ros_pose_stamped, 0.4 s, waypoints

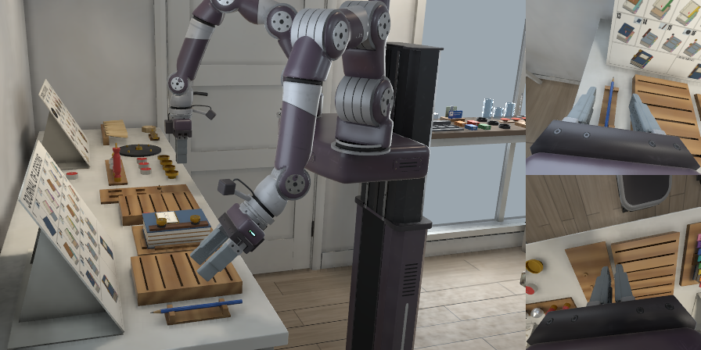R 374 -322 992, 0 0 -100, 2 100 0, 12. L 448 342 968, 74 -1 -67, -1 -100 0, 60. Base. Camera 645 1284 1426, -30 -91 -28, -95 30 3
right_pose: {position: {x: 0.3736, y: -0.3220, z: 0.9916}, orientation: {x: 0.010, y: 1.000, z: 0.000, w: 0.001}}
right_gripper: {position: 0.0116}
left_pose: {position: {x: 0.4482, y: 0.3421, z: 0.9679}, orientation: {x: 0.915, y: -0.005, z: 0.403, w: 0.001}}
left_gripper: {position: 0.0600}
base: {forward: 0.0000, left: 0.0000, turn_left: 0.000}

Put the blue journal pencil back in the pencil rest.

right_pose: {position: {x: 0.3740, y: -0.3224, z: 0.9915}, orientation: {x: 0.005, y: 1.000, z: -0.001, w: 0.006}}
left_pose: {position: {x: 0.4175, y: 0.3415, z: 0.9980}, orientation: {x: 0.915, y: -0.011, z: 0.402, w: 0.001}}
base: {forward: 0.0001, left: 0.0000, turn_left: 0.001}
